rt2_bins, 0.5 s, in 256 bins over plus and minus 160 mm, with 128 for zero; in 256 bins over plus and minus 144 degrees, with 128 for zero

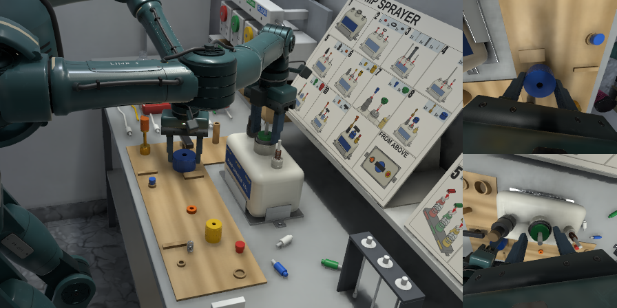R 574 -27 161, 0 0 -100, 38 -93 0, 52. L 434 122 30, 1 1 -100, -95 32 0, 57. Base. Camera 120 -933 689, 33 80 -50, 94 -35 7

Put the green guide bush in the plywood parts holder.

0 130 128 128 128 128 128 188 128 128 128 128 128 128 142 128 128 128
